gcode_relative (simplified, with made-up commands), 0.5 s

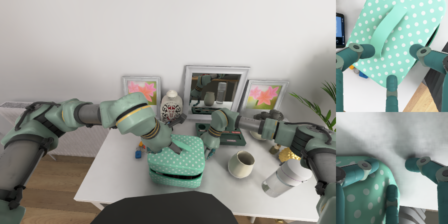R 447 -211 775, -25 32 -91, -80 -60 0, 43, tips 0 -29 147, 25 14 147, -26 15 146. L 386 -35 994, 27 -33 -90, -70 -71 6, 54, tips 0 35 147, 30 -17 147, -30 -17 147. Base. Camera 110 -10 1391, 75 -7 -66, -9 -100 0

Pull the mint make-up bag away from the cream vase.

T1 G91 G1 X-0.8 Y2.4 Z13.7 A-0.3 B-0.2 C-0.9 S42.1
T1 M100 (thumb) 0.0 0.3 1.2
T1 M100 (index) -1.4 -0.1 -0.1
T1 M100 (middle) 1.2 -0.3 -0.1
T2 G91 G1 X0.0 Y0.0 Z0.0 A0.0 B0.0 C0.0 S54.4
